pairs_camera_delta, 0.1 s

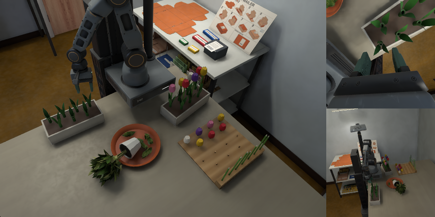R -397 -100 1183, 1 81 58, -97 14 -19, 54. Base. Camera 1058, 5 -64 -77

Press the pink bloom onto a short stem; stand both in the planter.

position x=+2 y=-22 z=-27 rotation rx=+0.0 ry=+0.1 rz=-0.1 | base forward=+0 left=+0 turn_left=+0.0
